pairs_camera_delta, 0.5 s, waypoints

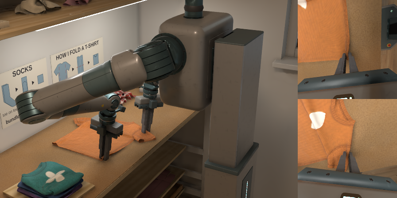R -14 145 1987, -11 95 30, 84 -7 53, 12. L -184 236 1763, -11 90 43, 86 31 -41, 11. Base. Camera 892, -1 -93 -37

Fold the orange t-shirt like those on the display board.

R: position x=-1 y=+2 z=+1 rotation rx=-0.4 ry=+0.1 rz=-0.2 grip=-6 | L: position x=-1 y=+2 z=+1 rotation rx=+0.3 ry=+0.1 rz=+0.2 grip=-6 | base forward=+0 left=+0 turn_left=+0.0
